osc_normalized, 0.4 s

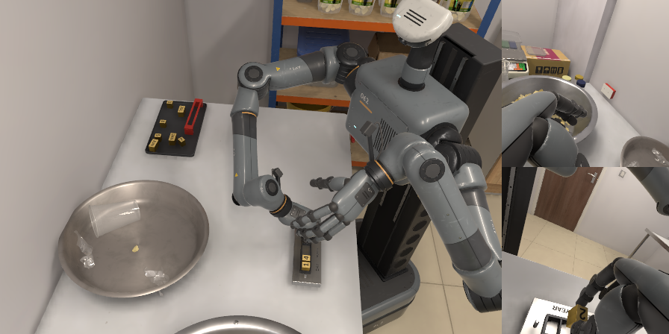R 367 91 86, -20 -5 -98, -67 74 10, 6, tips 17 30 123, 25 62 125, 6 45 63, -14 43 57. L 479 221 417, 53 -57 -62, -70 -71 6, 96, tips 17 13 122, 29 -106 123, 6 -107 125, -18 -107 121. Base. Camera 815 662 1109, -29 -62 -73, -91 41 1

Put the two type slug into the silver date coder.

[-0.004, -0.002, -0.025, 0.002, 0.007, -0.008, 1.00, 0.000, 0.000, 0.000, 0.000, 0.000, 0.000, 0.000, 0.000, 0.000, 0.000, 0.000, 0.000, 0.000, 0.000, 0.000, 0.000, 0.000, 0.000, -1.00, 0.000, 0.000, 0.000, 0.000, 0.000, 0.000, 0.000, 0.000, 0.000, 0.000, 0.000, 0.000, 0.000, 0.000, 0.000]
